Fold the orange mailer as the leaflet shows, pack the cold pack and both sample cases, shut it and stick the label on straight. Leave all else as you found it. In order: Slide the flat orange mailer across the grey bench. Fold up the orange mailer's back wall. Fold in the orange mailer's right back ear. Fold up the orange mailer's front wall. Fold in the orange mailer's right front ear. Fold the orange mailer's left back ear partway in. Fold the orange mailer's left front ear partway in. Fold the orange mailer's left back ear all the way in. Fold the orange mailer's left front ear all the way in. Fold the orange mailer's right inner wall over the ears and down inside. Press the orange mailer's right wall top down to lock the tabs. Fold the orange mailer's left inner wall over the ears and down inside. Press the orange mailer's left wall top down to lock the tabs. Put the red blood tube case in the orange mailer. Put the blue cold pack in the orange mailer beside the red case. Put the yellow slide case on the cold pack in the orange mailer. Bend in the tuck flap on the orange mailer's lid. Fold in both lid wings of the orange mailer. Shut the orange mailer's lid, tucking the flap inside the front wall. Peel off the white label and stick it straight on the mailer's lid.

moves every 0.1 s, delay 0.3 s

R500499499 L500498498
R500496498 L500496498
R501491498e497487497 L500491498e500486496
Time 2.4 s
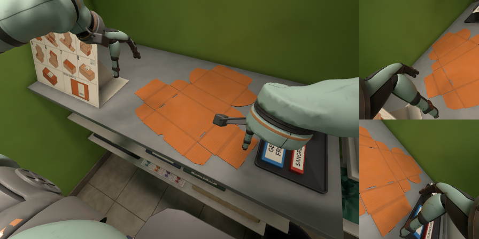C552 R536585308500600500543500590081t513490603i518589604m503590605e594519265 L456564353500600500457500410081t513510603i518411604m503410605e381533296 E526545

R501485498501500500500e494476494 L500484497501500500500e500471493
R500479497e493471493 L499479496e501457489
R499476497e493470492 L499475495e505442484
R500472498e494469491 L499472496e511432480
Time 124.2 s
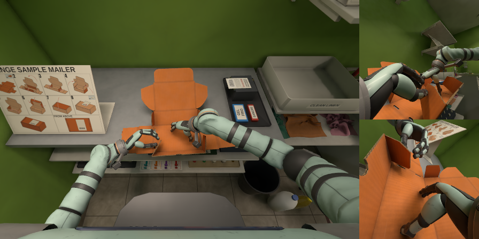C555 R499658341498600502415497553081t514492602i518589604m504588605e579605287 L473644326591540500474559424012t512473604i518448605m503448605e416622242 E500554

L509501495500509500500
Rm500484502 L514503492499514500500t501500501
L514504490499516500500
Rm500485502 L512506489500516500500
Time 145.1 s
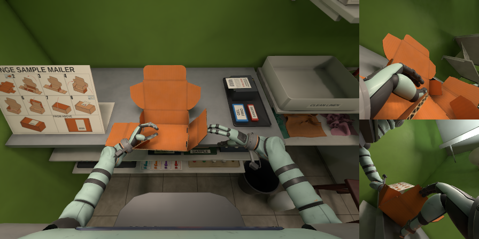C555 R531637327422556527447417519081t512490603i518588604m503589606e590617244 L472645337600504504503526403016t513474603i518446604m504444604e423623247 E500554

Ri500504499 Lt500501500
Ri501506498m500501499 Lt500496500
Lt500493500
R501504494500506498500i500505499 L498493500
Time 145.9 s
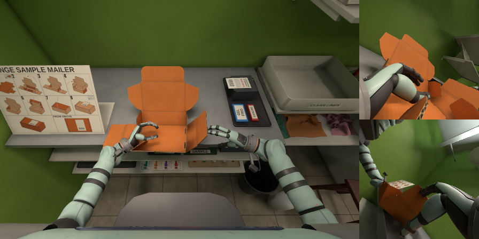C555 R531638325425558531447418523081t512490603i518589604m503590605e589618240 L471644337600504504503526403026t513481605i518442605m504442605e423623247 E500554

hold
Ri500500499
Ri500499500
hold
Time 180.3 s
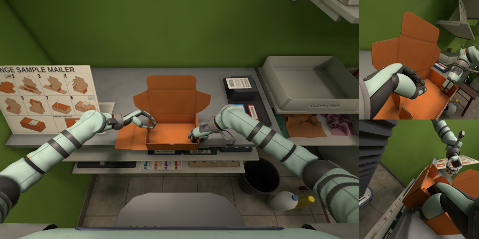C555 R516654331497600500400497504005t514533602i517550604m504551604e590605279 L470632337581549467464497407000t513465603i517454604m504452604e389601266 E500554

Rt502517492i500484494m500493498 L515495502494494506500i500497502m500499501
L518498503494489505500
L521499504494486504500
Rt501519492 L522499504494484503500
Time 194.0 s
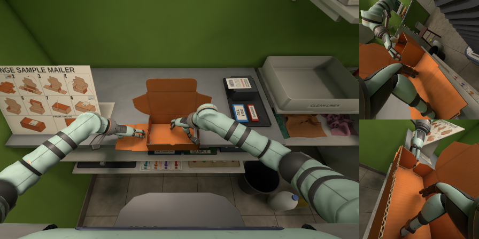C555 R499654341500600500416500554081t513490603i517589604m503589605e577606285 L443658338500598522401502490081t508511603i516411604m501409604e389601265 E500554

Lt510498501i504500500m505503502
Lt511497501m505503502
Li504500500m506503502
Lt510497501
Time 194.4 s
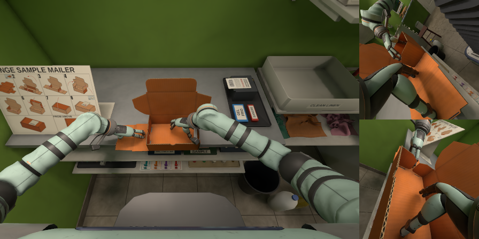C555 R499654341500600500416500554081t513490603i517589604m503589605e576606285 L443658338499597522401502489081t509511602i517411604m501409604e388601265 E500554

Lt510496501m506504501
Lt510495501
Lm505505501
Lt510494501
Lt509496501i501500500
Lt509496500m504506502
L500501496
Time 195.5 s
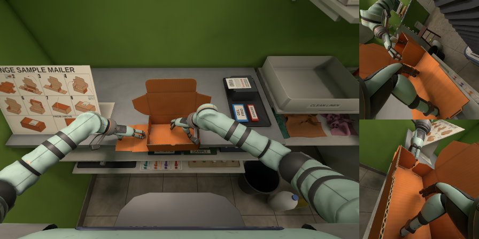C555 R498653341500600500416500554081t513490603i517589604m503589605e576606285 L443658337499598522401501490081t518509603i519411604m505410606e388600265 E500554

L495480486500495493500t492503500
L491493480501493489500m498497499
L489503475502491486500
L488508473502490485500
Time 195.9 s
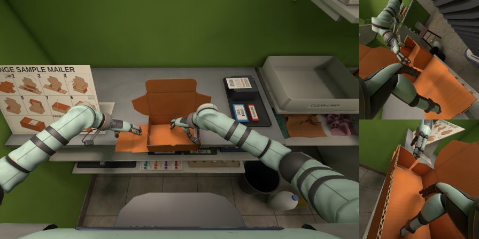C555 R499653341500600500416500554081t513490603i517589604m503589605e577606285 L443647336498598521401501489081t519508603i519412605m506414607e384596263 E500554

L488510473502489485500
L489510473502489485500
L489509473502490485500
L489509473502490485500
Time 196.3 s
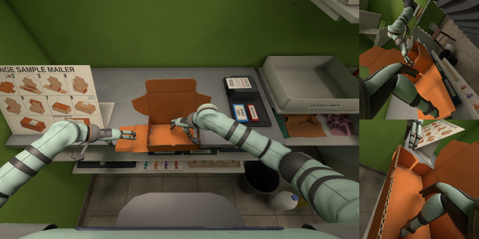C555 R499653341500600500416500554081t513490603i517589604m503589605e577606285 L438646326515596524405521476081t513511603i518411604m504410605e380598247 E500554

L489510472502490486500
L489510473502490486500
L489511475502489486500
L490519482503489487500
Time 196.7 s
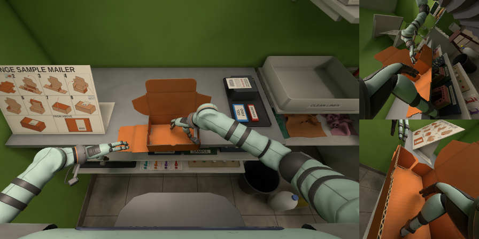C555 R499653341500600500416500554081t513490603i517589604m503589605e577606285 L433651314533589531418543463081t513511603i518411604m504410605e384602227 E500554

L492530491503490489500
L494539500504490491500
L495543506504489492500
L497531505503492495500
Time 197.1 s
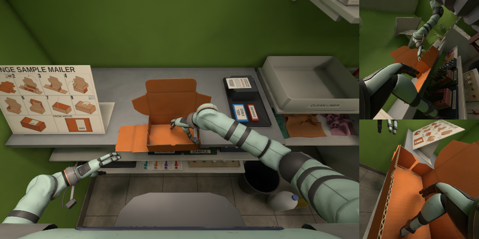C555 R499653341500600500416500554081t513490603i517589604m503589605e577606286 L429656305544581539434559453081t513511603i518411604m504410605e396607212 E500554

L499512501
L500501499
hold
hold
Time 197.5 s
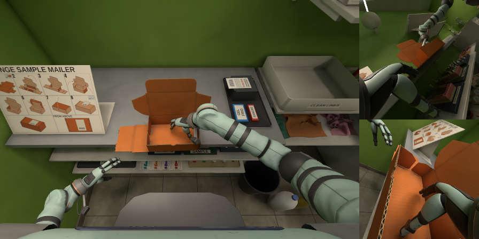C555 R499653341500600500416500554081t513490603i517589604m503589605e577606285 L426673306549570552452571449081t513511603i518411604m504410605e409617218 E500554

hold
R501507501500501500500 L500504512e506505514
R501515503 L500508524e508509528
R501515502 L501505526
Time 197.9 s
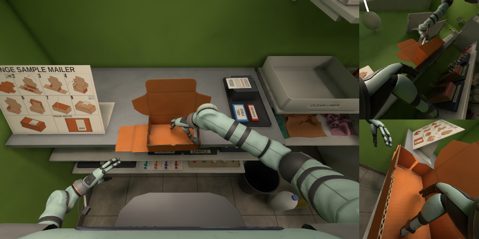C555 R499653341500600500416500554081t513490603i517589604m503589605e577606286 L426674306548571552452571448081t513511603i518411604m504410605e409617218 E500554

R500512500 L500498523
R501511499 L500484513
L500472505
Rm500502502 L500468502500500499500
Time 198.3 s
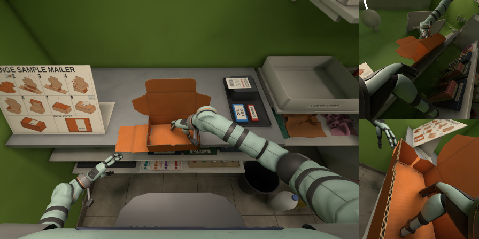C555 R498658342499600500416499554081t513490603i517589604m503588605e575607285 L426677314548570552452571449081t513511603i518411604m504410605e411620227 E500554

L502468502501501499500
Rt501500500 L504468504502503498500
L507469505503505497500
Rm501503502 L511471506503507496500
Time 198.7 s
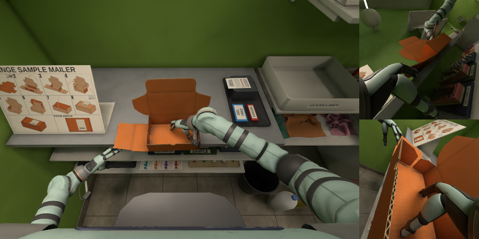C555 R498658343498600502416497554081t512489603i517589604m503589604e575608286 L425667319548571552452571448081t513511603i518411604m503411605e408618225 E500554

L515473507503508496500m500499499e489496507
Rt501500500 L517475508503509496500
Rt502500500 L519476508503510495500
Rm501504501 L522478509503510495500
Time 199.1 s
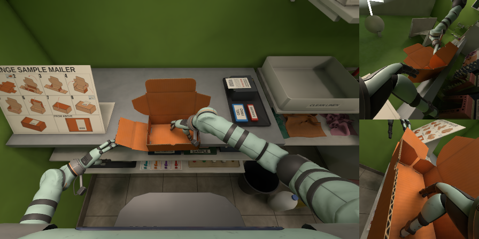C555 R498658343498600502416497554081t512489603i517589604m503589605e575608285 L429653320554567551451574454081t513511603i518411604m503411606e404616223 E500554

L525483509503510496500i500498499
L526485509502511497500i500497499
L527487509501511497500
L526490509501510498500
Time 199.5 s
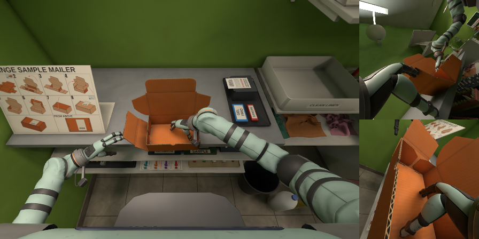C555 R498658343497600503416496554081t513489603i517589604m504589605e575608285 L438643322565561545450579465081t513511603i518412604m503410605e401615228 E500554

L524493508501510498500i501499499
Rt501501500m500505500 L515496505
L505498503500502500500i501500499
L500499501i500502500
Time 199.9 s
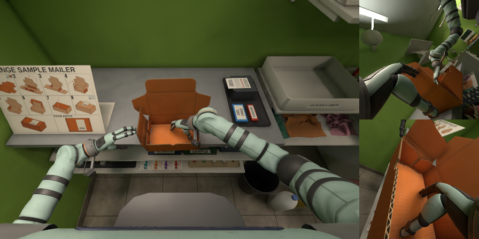C555 R498658343497600503416496554081t513489603i517589604m504589605e575608285 L450637325574557536449582475081t513511603i517410604m503410605e401616237 E500554

Li500503501
Li500505502
Rt502502500 Li500506502
Rm500505501 L499501503i500507502
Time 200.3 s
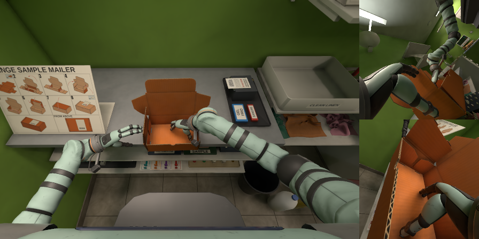C555 R498658343498600502416497554081t513489603i517589604m504589605e575608285 L454636326577556532448583479081t513511603i518411603m503410605e402616240 E500554

Rt502503500 L499502505i500506502m500500501
Rt503504501 Li500505501
Rt502504501 Li500504501
Li500504501
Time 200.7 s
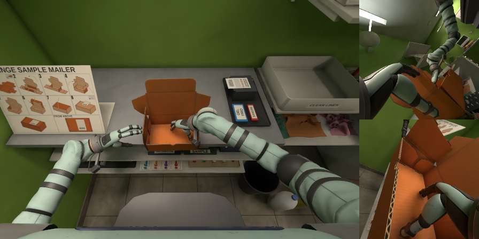C555 R498658343498600502416497554081t513490603i517589604m504590605e575608285 L453636326577556532448583479081t513511603i518417605m503410605e402616240 E500554

Li500502500
Li500501500
Li500495499
Li500489498
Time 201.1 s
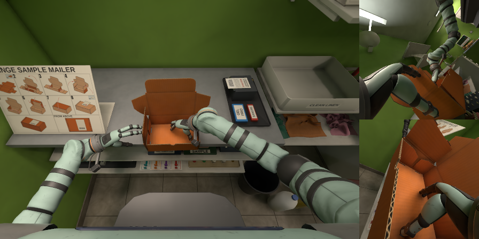C555 R498658343498600502416497554081t513490602i517589604m504590605e575608285 L453637327577556532448583479081t513511603i518422607m503410606e402617241 E500554

Rm499504500 Li500489498
Li500490497
Li501493498
hold
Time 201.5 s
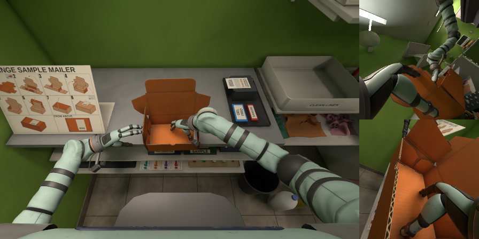C555 R498658343498600502416497554081t513490603i517589604m504590605e575608285 L453637327576556532448583479081t513511603i517417606m503410606e402617241 E500554

hold
hold
hold
hold
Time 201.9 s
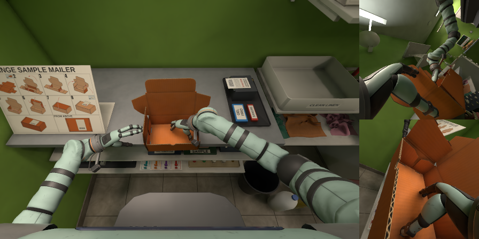C555 R498658343498600502416497554081t513490603i517589604m503590605e575608285 L453637327576556532448583479081t513511603i518410604m503410606e402616241 E500554

Li500501500
hold
hold
Rm500503500
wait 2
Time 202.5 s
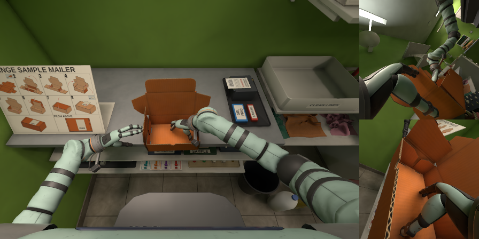C555 R498658343498600502416497554081t513490603i517589604m503590605e575608285 L453637327576556532448583479081t513511603i518412605m503410606e402616241 E500554

hold
Li500496498
hold
Rm499503501 Li500495498
hold
Li500495498
R500510500498500498500m500503502
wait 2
Rt502503500 L505502504499502500500
L513504507499504499500
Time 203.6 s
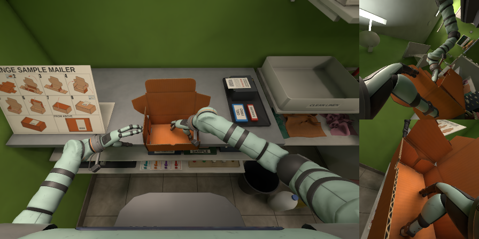C555 R498658343498600502416497554081t513491603i517589604m503590605e575608286 L453637326576556532448583479081t513511603i517410604m503410606e402616241 E500554

Rm500502501 L518505508500506499500
L520505508500506499500i501499499
L520504508500506499500
Rm499502500 L519504508500506500500t500498501i500503501m500502500
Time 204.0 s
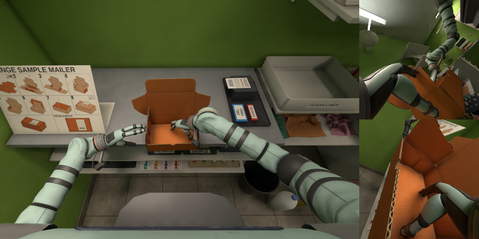C555 R498658343498600502416497554081t513491602i517589604m503590606e575608285 L456637328578556529448583480081t513511603i518409604m503410606e403617244 E500554

L514504507499505504500
L507503505498505509500t500496501i500502500m500501499
L503502504497505512500i500498500m500499500
L503503504497504513500t500487503i500505501m500502500
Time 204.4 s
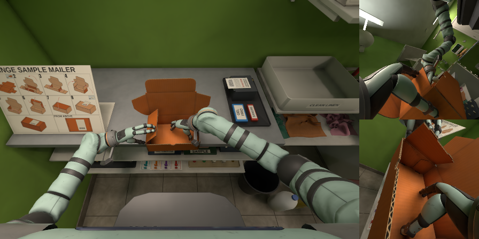C555 R498658343498600502416497554081t513491602i517589604m503590605e575608285 L466640330581555521447584486081t513510603i518413605m503411606e407618251 E500554

L503503505497504513500t500478503i499511502m500506501e487490514
L502503505497505513500t501470502i499519503m500510501
L503504504498505513500t500480501i499512502m500505500
Rt501503500m500502501 L504504504499505513500t499487500i500505501
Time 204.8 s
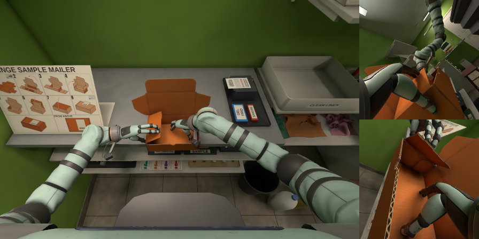C555 R498658343498600502416497554081t513491602i517589604m503590605e575608285 L468641331573567514434574488080t513505605i518414605m503412605e404615256 E500554

L506504504498505513500t499496500i500497500m500497500
L506506504498504514500t498502499i500495499m500496500
L505508504499503515500
Rt501502501 L504509503499501515500
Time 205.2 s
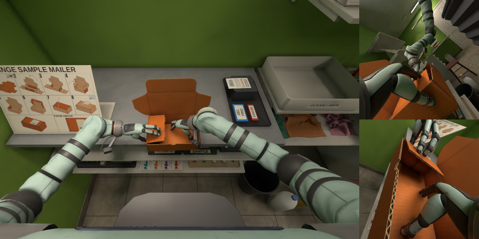C555 R499658343498600502416497554081t513492602i517589604m503589605e576608286 L468644331556582506418557491060t515495607i517425608m503419606e400611263 E500554

L503509502499500515500t499499500
R500510500t500502501 L502510501499500515500t500498500i500497499
L500507502499500512500t500499500
L498504502499500507500
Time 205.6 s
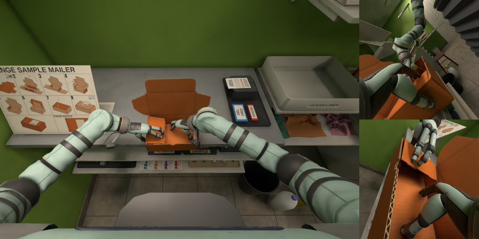C555 R498658343498600502416497554081t514492602i517589604m504590605e575608285 L469648332536593503407536493065t513497606i517423607m503416606e397607268 E500554

L497503501499500503500i501498499m500501500
Rt499502500m500502502 L497503501500500502500
L497503501500500503500
L497503501499500503500
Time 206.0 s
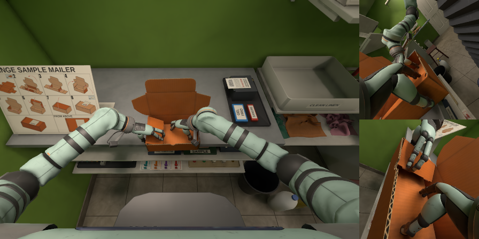C555 R498658343498600502416498554081t514492603i517589604m503589605e575608285 L468650332522597502403523493064t513496606i517422607m503416606e396604273 E500554

L497503501499500503500
R500510500t498504502i500497501m500501500 L497503501500500503500
R500501500t499514503i500491501m500494500 L497503502500500503500
R500489500t499519502i500487501m500488500 L496502502499500503500
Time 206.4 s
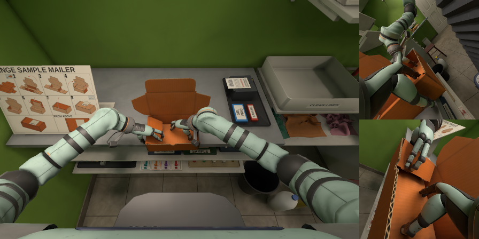C555 R498658343498600502416497554081t514492602i517589604m504590606e575608285 L467652331518598501402518492064t513496606i517422607m503417606e396604273 E500554

R499472500t499514501i500488500m500488500 L496501500499500503500
R500458499t500508500i500490500m500489500 L497501498500500503500
R503460497498503501500t500507500i500489500m500489500e506492507 L498500497500500503500
R504471496495508503500t500507500i500489500m500488500 L498500497500500503500
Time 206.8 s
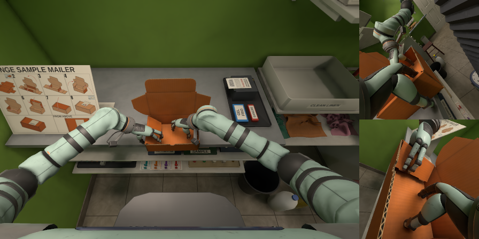C555 R499654342500600500416499554061t513506605i517578606m504582606e576607285 L466653331514599501401514492064t513496606i518422607m503417606e396603272 E500554

R505482498494511505500t500508500i500489500m500488500 L498501499i500498499
R505490499493513506500t500509500i500487500m500487500 L498501500500500502500
R506493498492515507500t500510500i500487500m500487500 L498501499500500503500
R506493497492515507500t500511499i500493499m500487499 L498500499500500503500
